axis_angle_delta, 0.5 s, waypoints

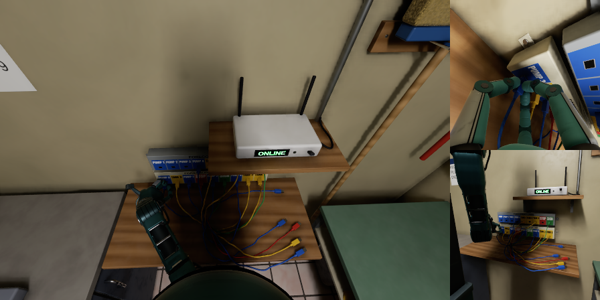R 575 248 968, 86 -17 -48, 7 -90 44, 10, tips 0 -18 151, 3 1 149, -16 9 151. Base. Camera 111 -2 1678, 68 -2 -73, -3 -100 0

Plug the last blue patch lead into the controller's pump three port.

position: -3.0 -0.1 -1.3; rotation: -0.12 -0.94 0.30 16.5; gripper: 1.1; thumb: 0.0 0.1 0.0; index: 0.2 0.2 0.0; middle: 0.0 0.1 0.0
base: 0.0 0.0 0.0
